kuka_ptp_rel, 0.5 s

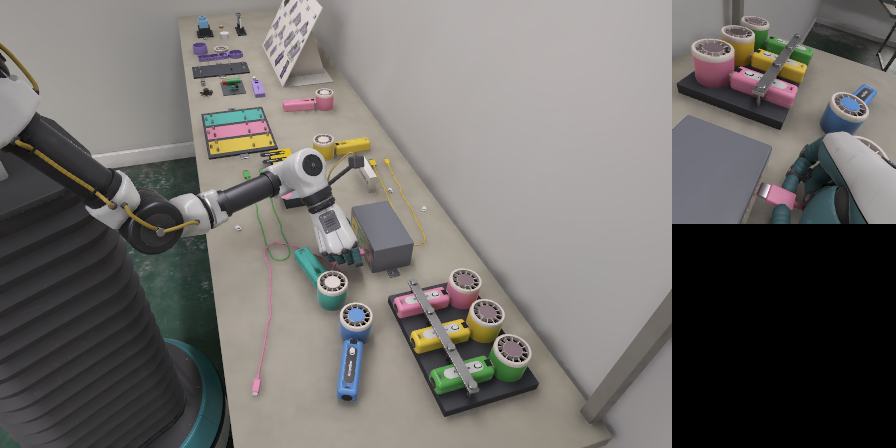R joints 22 10 66 -30 -87 127, 483 -446 28, 35 -16 -92, -51 -86 -5, 3, tips 18 34 106, 19 58 107, 6 45 62, -10 43 56, -22 42 51. Torso joints 410. Base. Camera -53 -886 729, 55 51 -66, 69 -72 1

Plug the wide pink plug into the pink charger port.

PTP_REL {A1 -0.46, A2 -0.02, A3 0.73, A4 -0.01, A5 -0.28, A6 -0.07}
GRIP(0.0)
SET_thumb({thumb_x -1.8, thumb_y -14.2, thumb_z 10.2})
SET_index({index_x -2.9, index_y 13.1, index_z 10.3})
SET_middle({middle_x 0.0, middle_y 1.0, middle_z -1.9})
SET_ring({ring_x -0.9, ring_y 0.9, ring_z -1.6})
SET_little({little_x -0.4, little_y 1.0, little_z -1.1})
